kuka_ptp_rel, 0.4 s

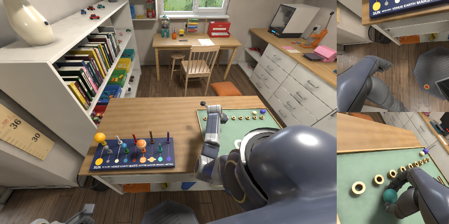R joints 24 24 20 70 -32 -64 43, 426 -563 29, -1 0 -100, 16 -99 0, 29, tips 15 24 124, 24 68 126, 6 69 125, -10 40 65, -21 39 58. L joints 10 -25 0 140 0 -110 0, 187 213 136, -52 -9 -85, -84 -14 53, 96, tips 15 12 123, 21 -106 124, 4 -106 125, -13 -107 122, -28 -104 102. Torso joints 649. Base. Head -26 48. Camera 103 -36 728, 60 -30 -74, -45 -90 0

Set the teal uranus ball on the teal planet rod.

R: PTP_REL {A1 -0.27, A2 1.10, A3 -0.03, A4 5.08, A5 0.86, A6 -5.38, A7 -3.11}
R: GRIP(14.3)
R: SET_thumb({thumb_x -0.8, thumb_y -1.3, thumb_z 0.7})
R: SET_index({index_x -0.9, index_y -1.1, index_z -0.1})
R: SET_middle({middle_x 0.3, middle_y -1.3, middle_z -0.3})
R: SET_ring({ring_x 0.1, ring_y -0.1, ring_z -2.6})
R: SET_little({little_x 0.0, little_y 1.1, little_z -1.6})
